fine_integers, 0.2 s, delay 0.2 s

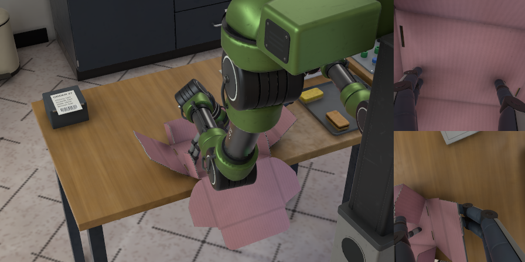R 602 -220 861, 24 20 -95, -16 -96 -24, 77, tips 0 -100 130, 12 -6 138, -12 -5 136. L 555 29 815, 0 0 -100, -4 -100 0, 126, tips 0 76 145, 12 -75 146, -12 -75 146. Base. Camera -667 764 2009, 69 -38 -62, -49 -87 -1
60151,-22015,86098,-28826,2800,-3312,7734,0,-9992,13001,1151,-569,13833,-1152,-528,13572,55523,2892,81549,-31361,682,-5,12610,0,7551,14521,1151,-7517,14628,-1151,-7524,14629,0,0,0

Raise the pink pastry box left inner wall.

59863,-15975,91687,-29466,2731,-3299,7823,0,-10031,12981,1152,-341,13328,-1152,-528,13672,55473,3020,80290,-31362,676,14,11861,0,7528,14610,1151,-7102,14761,-1152,-7110,14766,6,1,1
